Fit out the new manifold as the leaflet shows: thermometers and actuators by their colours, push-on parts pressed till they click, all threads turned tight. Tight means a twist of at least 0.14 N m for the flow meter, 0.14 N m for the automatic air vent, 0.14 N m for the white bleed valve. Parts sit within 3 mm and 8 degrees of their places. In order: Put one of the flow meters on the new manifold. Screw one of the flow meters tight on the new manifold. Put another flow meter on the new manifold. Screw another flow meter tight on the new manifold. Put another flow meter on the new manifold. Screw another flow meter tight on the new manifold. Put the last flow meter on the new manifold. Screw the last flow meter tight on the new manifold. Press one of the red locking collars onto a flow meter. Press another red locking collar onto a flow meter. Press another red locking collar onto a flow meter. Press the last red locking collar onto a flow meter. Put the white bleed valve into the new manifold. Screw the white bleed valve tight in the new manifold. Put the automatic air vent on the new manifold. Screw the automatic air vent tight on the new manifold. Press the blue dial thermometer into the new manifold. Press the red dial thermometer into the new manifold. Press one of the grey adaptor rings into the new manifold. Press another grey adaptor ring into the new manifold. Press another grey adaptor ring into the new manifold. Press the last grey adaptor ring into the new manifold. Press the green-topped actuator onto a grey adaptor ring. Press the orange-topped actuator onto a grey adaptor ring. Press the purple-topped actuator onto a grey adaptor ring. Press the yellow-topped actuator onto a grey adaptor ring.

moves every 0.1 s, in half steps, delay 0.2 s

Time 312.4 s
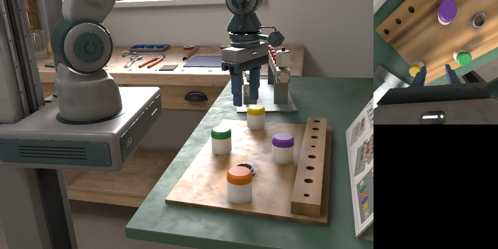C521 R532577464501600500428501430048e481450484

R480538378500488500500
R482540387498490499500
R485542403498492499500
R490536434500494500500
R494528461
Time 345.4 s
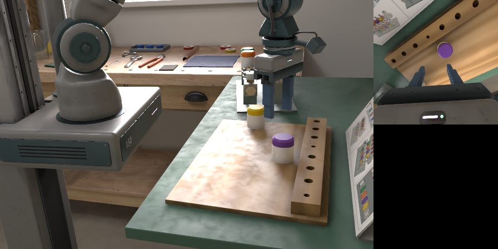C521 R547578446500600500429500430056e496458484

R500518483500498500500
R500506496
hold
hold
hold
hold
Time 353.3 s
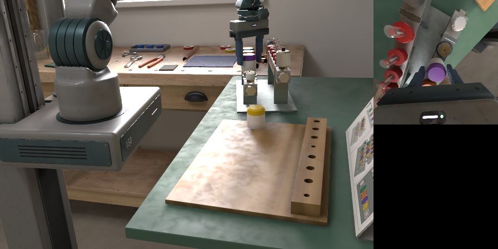C521 R547571554500600500409500459056e473469533

hold
R500484500
R500466500
R499446497
R498440488
R496458462500494500500
R492484428500488500500
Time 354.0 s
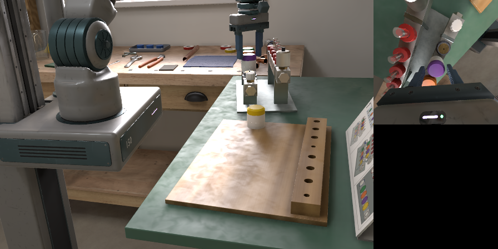C521 R547563554500600500409500459056e470465530

R493508405500484500500e498472461
R492520396500482500500
R490528395498482499500
R490532395498484499500
R492534396500484500500
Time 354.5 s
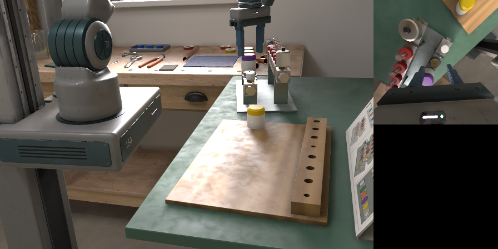C521 R545563533501600500415501448056e470458519

R491538398499484502500
R493540398499484502500
R491542399500484500500
R492544402500484500500
R492546411498484499500e538506474
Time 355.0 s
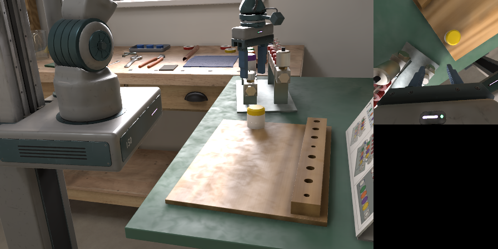C521 R543572507500600500423500436056e477455508

R495540436498488499500e534510485
R496530462e525510491
R498514482500498500500e513506494
hold
hold
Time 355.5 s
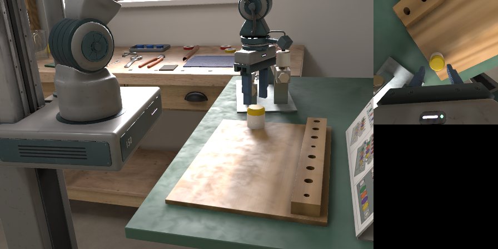C521 R541582489500600500430500429056e485457504

hold
R500500500
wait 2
R500510500
R501522498
R501536498
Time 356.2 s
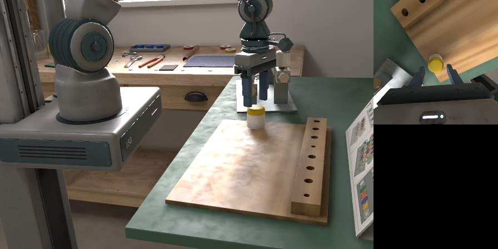C521 R541582489500600500430500429056e485457504

R501544498
R500540500
R500526500
R500512500
hold
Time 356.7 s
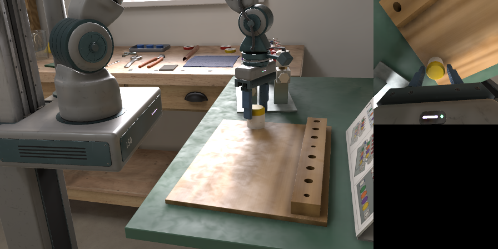C521 R542591489500600500430500429056e492462505

hold
hold
R500500500500500500460
R500500500500500500460
R500500500500500500460
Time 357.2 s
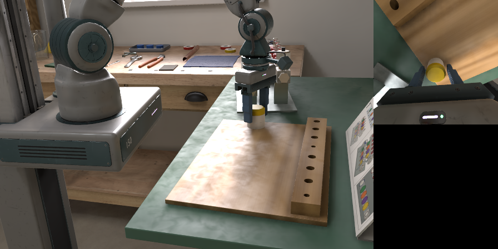C521 R541592489500600500430500429044e492462505

R500500500500500500490
R500492500500500500490
R499480502500500500490
R500458511500502500500
R502436527500506500500
R504422545500510500500
